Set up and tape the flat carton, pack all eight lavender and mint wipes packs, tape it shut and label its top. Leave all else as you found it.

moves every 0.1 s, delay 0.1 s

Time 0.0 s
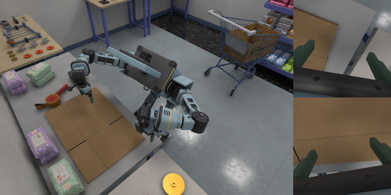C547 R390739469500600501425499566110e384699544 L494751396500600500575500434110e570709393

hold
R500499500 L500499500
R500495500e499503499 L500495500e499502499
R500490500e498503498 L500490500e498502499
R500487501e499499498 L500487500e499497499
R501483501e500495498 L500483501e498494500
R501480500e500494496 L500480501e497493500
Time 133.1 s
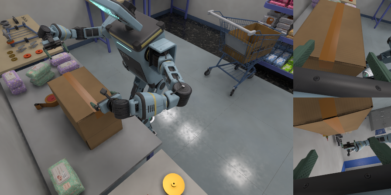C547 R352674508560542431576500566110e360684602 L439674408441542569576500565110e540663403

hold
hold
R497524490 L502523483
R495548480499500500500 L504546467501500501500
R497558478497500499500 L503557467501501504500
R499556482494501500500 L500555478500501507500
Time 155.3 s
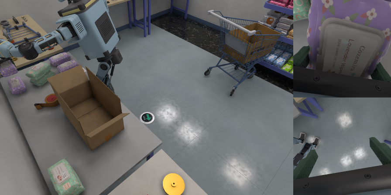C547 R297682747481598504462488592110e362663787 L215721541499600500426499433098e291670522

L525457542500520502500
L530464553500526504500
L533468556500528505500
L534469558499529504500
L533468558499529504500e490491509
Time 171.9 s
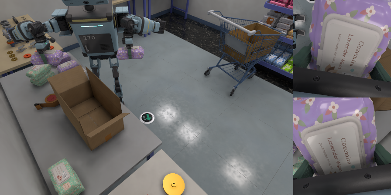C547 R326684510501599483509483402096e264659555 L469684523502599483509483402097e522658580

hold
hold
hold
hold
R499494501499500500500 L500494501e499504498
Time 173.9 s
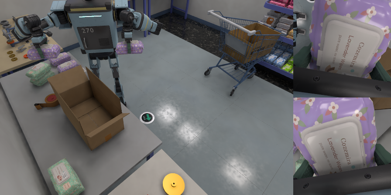C547 R326673510501599483508483402096e271659556 L469673522501599483509483402097e516659577

L501499500 B506511489
B507513486
B509515484
B510518482
B511520480
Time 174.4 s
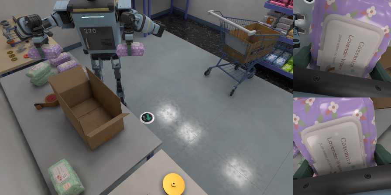C547 R328673510500599483502483401096e275659559 L471673513500599483502483401097e521659567

B512522477
B513524475
B514526473
B516528471
B517530469
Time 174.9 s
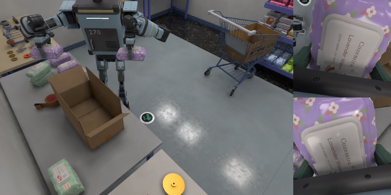C547 R331673510499599483492483402096e283659564 L474673498498599483492483402097e528659547

B518531467
B519532466
B519534465
B520535463
B521536462
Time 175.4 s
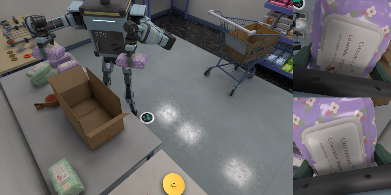C547 R335673509497599484480483403096e294659569 L475673480496599484480483403097e535659520

B521537461
B522538460
B522539460
B522538460
B522538460
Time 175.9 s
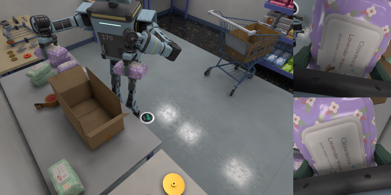C547 R339673508494599484465483408096e308659573 L473673457494599484466483407097e539659488

B522538460
B522539459
B522539459
B522538461
B521537462
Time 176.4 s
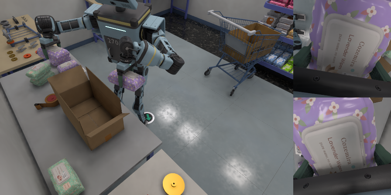C547 R343673505492599485452483414096e323659575 L468673435492599485452483414097e537659455

B521536462
B520535463
B519534465
B518532466
B518531467
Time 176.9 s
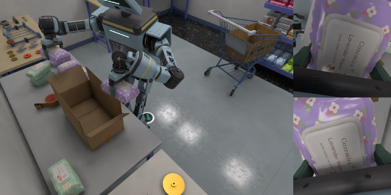C547 R346673503490599487440483422096e336659575 L460673416490599487441483421097e532659426

B517530469
B516528471
B515526473
B513524475
B512522477
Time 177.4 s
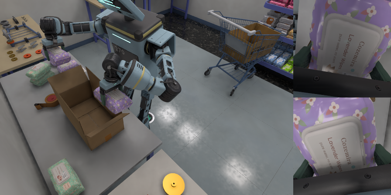C547 R349673500489599488432483429096e346659573 L452673401488599488432483428097e524659404

B511520479
B510518482
B508515484
B507513487
B506510489
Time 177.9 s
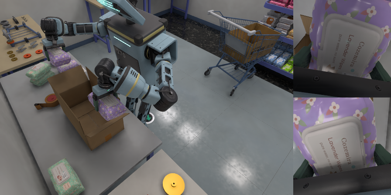C547 R350673499488599489427483434096e352659571 L446673393487599489427483433097e519659391

B504508492
B502505495
hold
hold
hold
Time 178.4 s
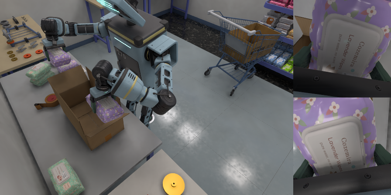C547 R350673499488599489426483435096e354659571 L445673391487599489427483434097e517659388

hold
hold
hold
hold
hold
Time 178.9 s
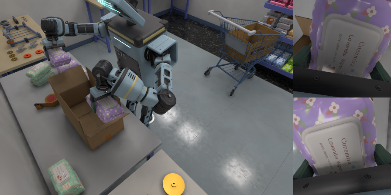C547 R350673499488599489426483435096e354659571 L445673391487599489427483434097e517659388

hold
hold
hold
hold
hold
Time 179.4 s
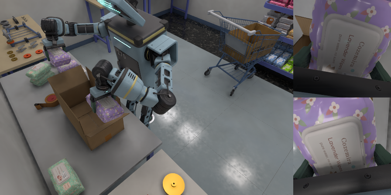C547 R350673499488599489426483435096e354659571 L445673391487599489427483434097e517659388

hold
hold
R516511484502500498500e499493490 L485512519502500498500e488493500
R532525468504500495500e499485478 L469525538504501495500e474485501
R537531462505500495500e499482471 L463531545505501494500e466481503
